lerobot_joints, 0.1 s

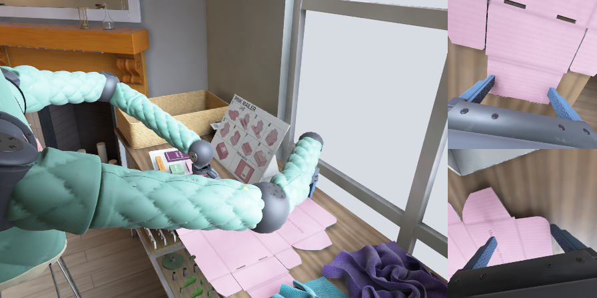R joints 66 7 -71 49 68 -93 -50, 948 17 39, -18 -1 -98, 98 -1 -18, 110. L joints 71 48 -99 113 68 -74 -22, 645 187 15, 0 0 -100, -100 2 0, 109. Torso joints 721. Base. Camera 157 -824 796, 44 78 -45, 87 -50 0
{"right_j1.pos": 66.4, "right_j2.pos": 6.9, "right_j3.pos": -71.3, "right_j4.pos": 49.0, "right_j5.pos": 68.2, "right_j6.pos": -93.5, "right_j7.pos": -50.2, "right_grip.pos": 100, "left_j1.pos": 71.0, "left_j2.pos": 47.9, "left_j3.pos": -99.2, "left_j4.pos": 113.1, "left_j5.pos": 67.9, "left_j6.pos": -74.1, "left_j7.pos": -21.6, "left_grip.pos": 99, "t1.pos": 720.9, "forward.pos": 0.0, "left.pos": 0.0, "turn_left.pos": 0.0}

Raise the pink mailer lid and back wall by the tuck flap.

{"right_j1.pos": 68.1, "right_j2.pos": 4.3, "right_j3.pos": -70.0, "right_j4.pos": 43.5, "right_j5.pos": 71.4, "right_j6.pos": -99.2, "right_j7.pos": -52.6, "right_grip.pos": 100, "left_j1.pos": 70.2, "left_j2.pos": 47.6, "left_j3.pos": -99.5, "left_j4.pos": 112.2, "left_j5.pos": 67.4, "left_j6.pos": -73.2, "left_j7.pos": -21.2, "left_grip.pos": 100, "t1.pos": 719.6, "forward.pos": -0.1, "left.pos": 0.0, "turn_left.pos": 0.0}
